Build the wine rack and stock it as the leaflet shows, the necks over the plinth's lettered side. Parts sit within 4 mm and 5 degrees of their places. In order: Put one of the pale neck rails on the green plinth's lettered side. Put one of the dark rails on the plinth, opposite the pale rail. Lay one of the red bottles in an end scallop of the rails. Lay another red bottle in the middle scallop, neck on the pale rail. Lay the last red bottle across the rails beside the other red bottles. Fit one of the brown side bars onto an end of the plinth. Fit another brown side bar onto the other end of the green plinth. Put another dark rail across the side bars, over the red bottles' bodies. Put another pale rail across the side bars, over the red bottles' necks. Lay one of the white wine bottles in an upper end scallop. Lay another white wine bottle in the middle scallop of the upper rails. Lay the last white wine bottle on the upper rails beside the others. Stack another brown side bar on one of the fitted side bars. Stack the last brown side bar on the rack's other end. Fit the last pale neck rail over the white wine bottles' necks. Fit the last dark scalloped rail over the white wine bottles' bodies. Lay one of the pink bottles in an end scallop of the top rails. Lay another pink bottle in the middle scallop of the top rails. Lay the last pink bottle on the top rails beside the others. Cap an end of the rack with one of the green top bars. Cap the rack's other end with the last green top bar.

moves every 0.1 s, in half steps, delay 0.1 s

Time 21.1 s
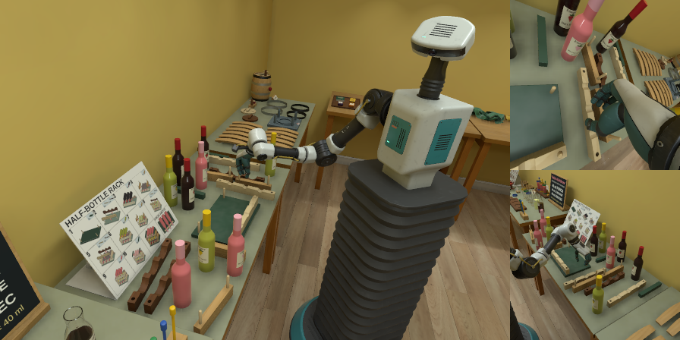C529 R504693587511599490449514585033t515523624i521571625m504572626r488571622l472573609e592658578

R498492595502538499500
R501498592500536500500
R501506587498536501500
R504514582499538503500
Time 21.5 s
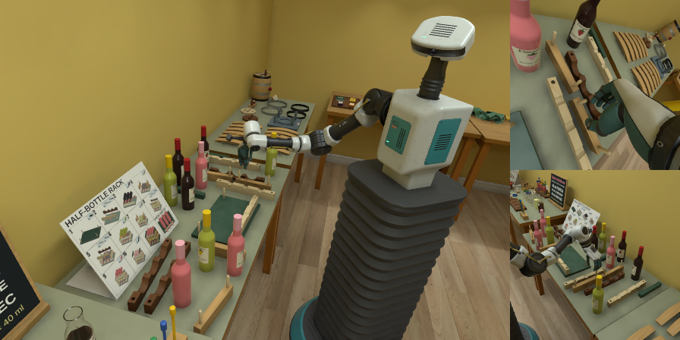C529 R504693607509599487475515596033t515523624i521571625m504572626r488571622l472573609e588650588

R503524569497536503500
R501532558495536504500
R499540541496536506500
R500548522496536506500
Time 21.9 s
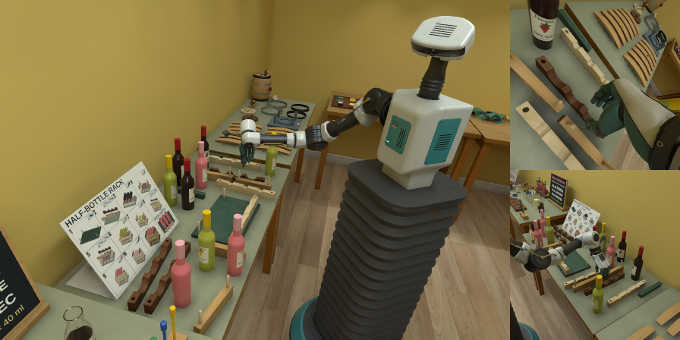C529 R503699622502598481501519598033t515523624i521571625m504572626r488571622l472573609e584645590

R500540506496526506500
R502518499499512503500
hold
hold
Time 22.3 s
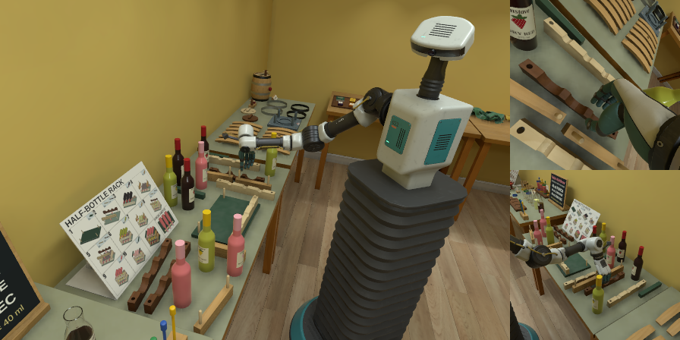C529 R503706624496598479516521596033t515523624i521571625m504572626r488571622l472573609e579645586

hold
R501524497
R500550496
R502554495
R503538497
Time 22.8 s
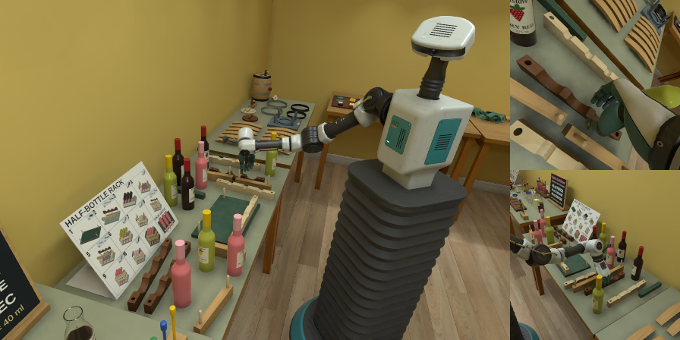C529 R503712624497598479516521597033t515523624i521571625m504572626r488571622l472573609e577645583

R504526499
R504518499
R504508499
hold
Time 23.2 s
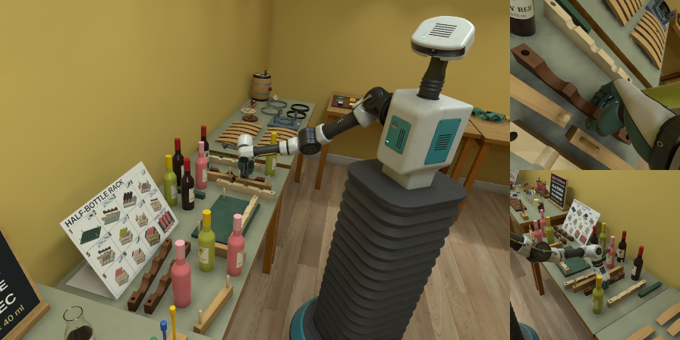C529 R503720624497598479516521597033t515523624i521571625m504572626r488571622l472573609e574644578

hold
hold
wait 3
R506494498
hold
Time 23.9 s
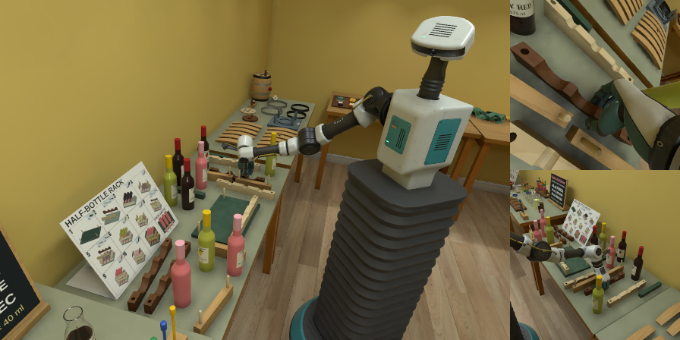C529 R502720624496598480516521597033t515523624i521571625m504572626r488571622l472573609e573644578

hold
hold
Rt500505500i500495500m500494499r500495500l500495500
hold
Ri500495500m500494500r500495500l500495500
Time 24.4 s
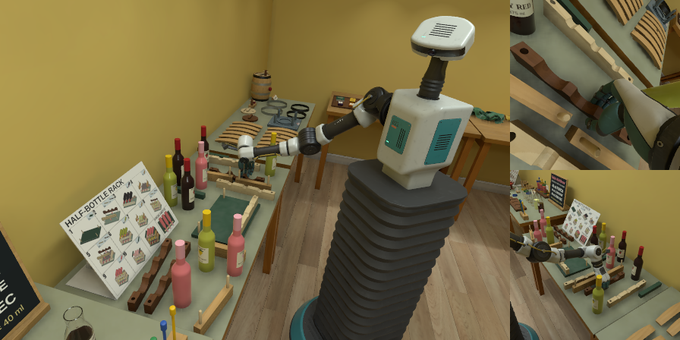C529 R503720624496598480516521597029t515525624i521568625m504569625r488569622l472571609e574645578

Rt500503500i500499500m500495500r500495500l500495500
Rt500501500i500501500m500496500r500495500l500495500
Rt500499500m500495500r500495500l500494500
Rt501509498i500494499m500498499r500496500
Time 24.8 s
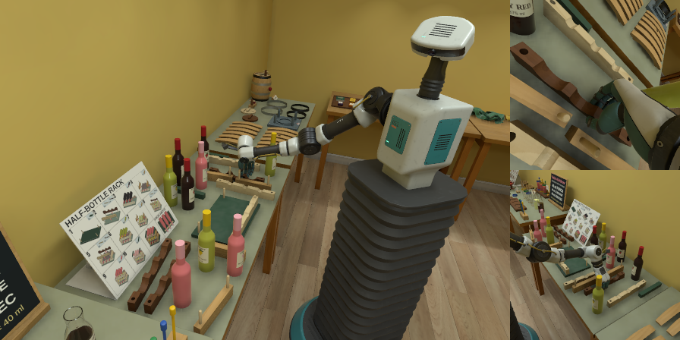C529 R503720624496598480516521597024t515527624i521567626m504564626r488563622l472564609e574645578

Rt502519494i500488497m500496498
Rt503528490i500485495m500495497
Rt502525491m500493497r500496498
Ri499485496m500492497r501495498l500499500
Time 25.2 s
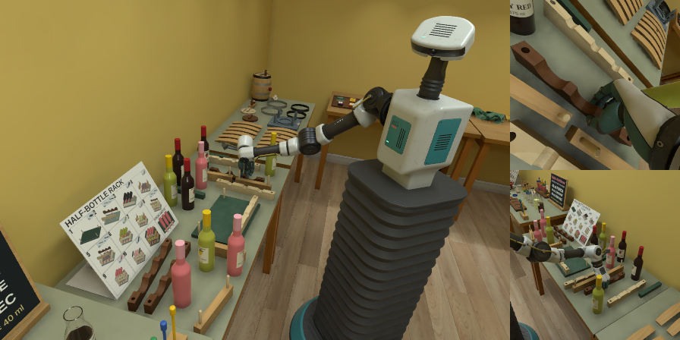C529 R503720624496598480516521597019t515530623i521565625m504563625r487561622l472561609e574645578

hold
R504494499
R504490499r500496499
R504484499
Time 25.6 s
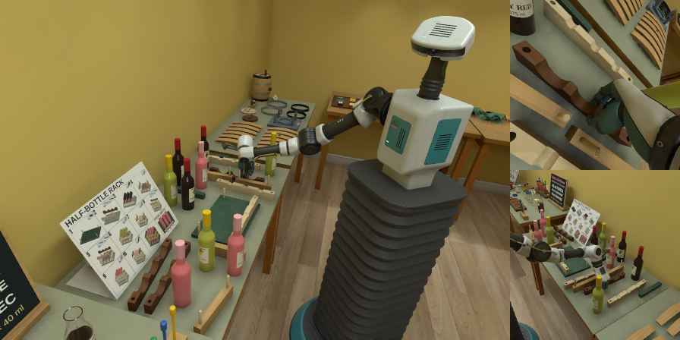C529 R503720624496598480516521597019t515530624i521565626m504563625r488560622l472560609e574645578

R502474499
R504464499
R503456497
R503456497
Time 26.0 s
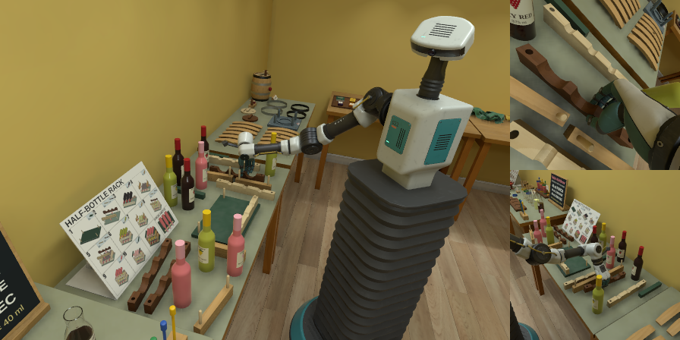C529 R503716624497598480516521597019t516530623i521565626m503563625r487560622l472560609e576645581

R504462499
R504474499
R502486499
R501492497
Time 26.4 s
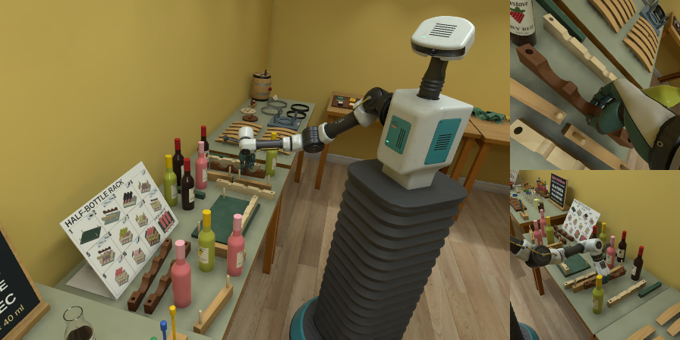C529 R503709624496598480516521597019t516530623i521565626m503563625r487560622l472560609e579645585

Rt500523492i500484494m501493497
hold
hold
hold
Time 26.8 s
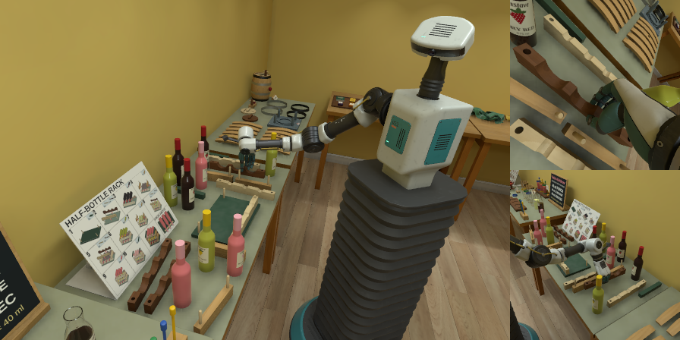C529 R503709623497598480516521597019t516530624i521564626m504563625r487560622l472560609e579645585

R502496499
hold
hold
hold
R510454498506488498500
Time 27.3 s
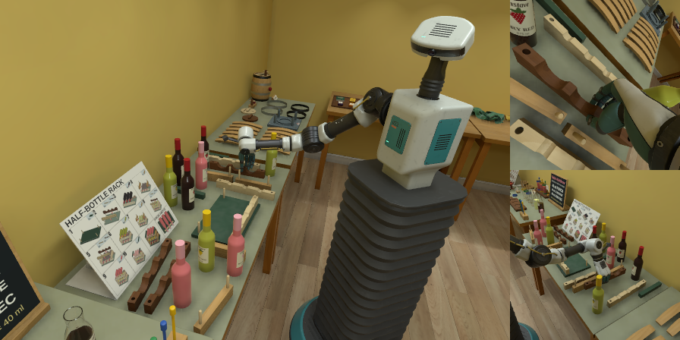C529 R503709624497598480516521597019t516530624i521564625m504563625r487560622l472560609e579645585

R518414495509474495500
R523402487510466494500
R524418474508464493500
R520438458505464492500
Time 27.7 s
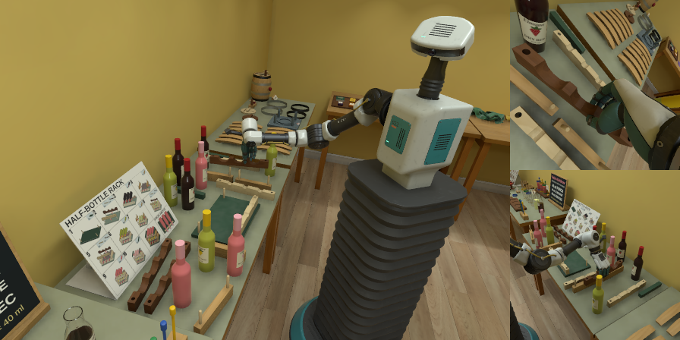C529 R506694622503599486498514599019t515530624i521564625m504563625r487560622l472560609e586644593

R516458447503464492500
R507478440502464493500
R498488434500464496500
R485496428499464498500t499524492i499485495r501496498
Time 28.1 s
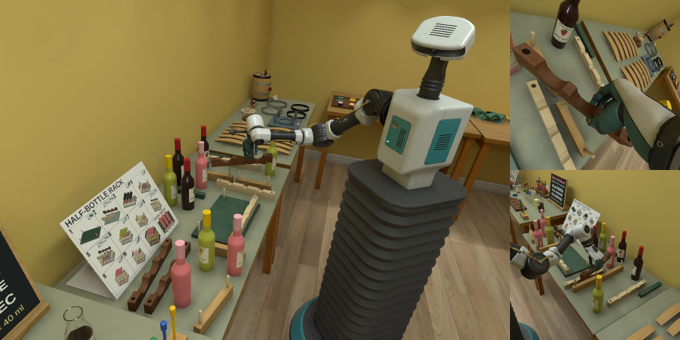C529 R509687611512599490473513595019t515529624i521564625m504563625r487560622l472560609e591645597

R475500424496464500500
R466502423494466502500
R461506421494464502500
R456508418494464502500r500497499
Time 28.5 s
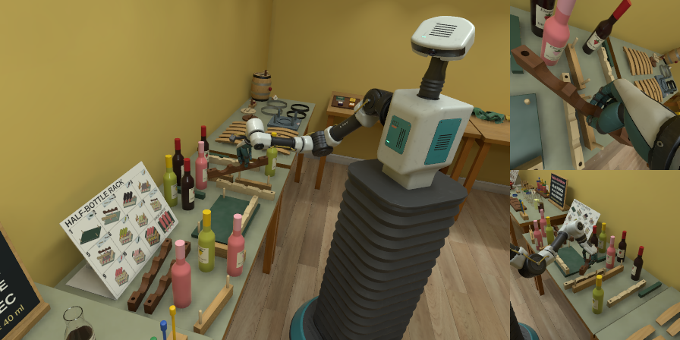C529 R503688596514599491449515585019t515529624i521564625m504563625r488560621l472560609e590651588

R451508418495464504500
R451510418494464507500
R451512418494466507500
R449510419496466506500
